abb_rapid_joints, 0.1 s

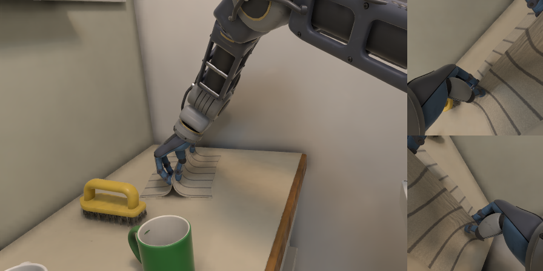R joints 22 59 -12 76 69 35 -95, 810 -382 37, 0 0 -100, 97 24 0, 0, tips 13 28 104, 18 40 105, 4 40 106, -10 38 102. L joints -31 59 13 74 -68 41 100, 771 -213 36, 0 0 -100, -97 -23 0, 0, tips 12 -29 105, 18 -41 105, 4 -41 106, -11 -40 103. Torso joints 571. Camera 403 418 374, 38 -87 -32, -92 -37 -9
T_ROB_R: MoveAbsJ [22.2,58.6,-12.0,75.7,69.2,35.3,-95.0], vmax, fine, tool0;
T_ROB_R: g_MoveTo 0.0;
T_ROB_R: Set_thumb [12.6,28.0,104.0];
T_ROB_R: Set_index [17.7,39.8,104.7];
T_ROB_R: Set_middle [3.7,40.3,105.8];
T_ROB_R: Set_ring [-10.4,38.1,102.5];
T_ROB_L: MoveAbsJ [-30.7,59.4,12.7,74.3,-68.2,41.2,100.3], vmax, fine, tool0;
T_ROB_L: g_MoveTo 0.0;
T_ROB_L: Set_thumb [12.2,-29.1,104.5];
T_ROB_L: Set_index [18.1,-41.1,105.2];
T_ROB_L: Set_middle [3.9,-41.1,105.9];
T_ROB_L: Set_ring [-11.1,-40.0,102.8];
Set_torso [570.9];

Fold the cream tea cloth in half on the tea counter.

T_ROB_R: MoveAbsJ [21.7,56.8,-12.7,75.2,70.5,36.6,-94.5], vmax, fine, tool0;
T_ROB_R: Set_thumb [17.6,63.6,84.9];
T_ROB_R: Set_index [14.7,18.3,92.1];
T_ROB_R: Set_middle [4.4,27.6,98.4];
T_ROB_R: Set_ring [-10.4,38.8,102.5];
T_ROB_L: MoveAbsJ [-29.8,57.6,13.9,74.0,-69.9,43.1,99.9], vmax, fine, tool0;
T_ROB_L: Set_thumb [18.3,-66.0,83.3];
T_ROB_L: Set_index [15.3,-19.3,92.9];
T_ROB_L: Set_middle [4.4,-29.3,98.5];
T_ROB_L: Set_ring [-10.4,-38.4,102.4];
